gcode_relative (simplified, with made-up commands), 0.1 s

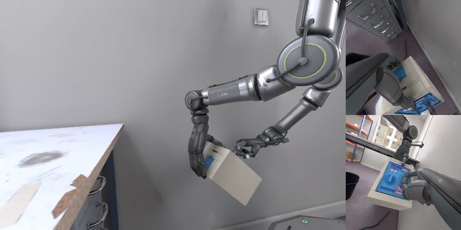R 383 -15 515, 10 62 -77, 51 64 58, 0, tips 39 93 113, 35 131 144, 6 48 76, -12 45 70, -26 45 65. L 437 147 571, -30 -59 -75, -34 -67 67, 114, tips 18 9 147, 25 -131 143, 4 -129 148, -16 -129 143, -33 -124 122. Camera 75 712 799, 71 -70 -7, -70 -71 -5

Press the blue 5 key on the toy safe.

T1 G91 G1 X-0.7 Y-3.9 Z3.0
T2 G91 G1 X0.0 Y0.0 Z0.0 A0.0 B0.0 C0.0 S105.3
